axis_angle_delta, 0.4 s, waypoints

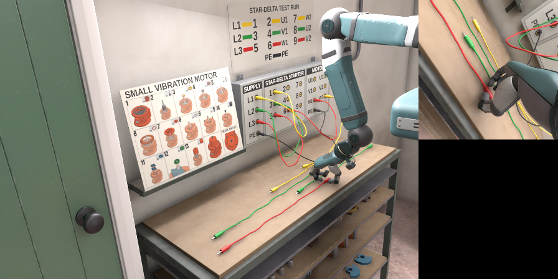R 414 -12 872, 5 -21 -98, 97 23 0, 10, tips 18 29 107, 18 64 108, 6 44 75. Camera -183 1025 1472, 72 -61 -33, -66 -74 -9

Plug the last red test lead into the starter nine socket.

position: 0.0 0.0 -0.1; rotation: -0.44 -0.84 0.32 0.5; gripper: 0.3; thumb: 0.0 0.5 0.0; index: 0.0 -0.4 0.1; middle: 0.0 0.0 0.0
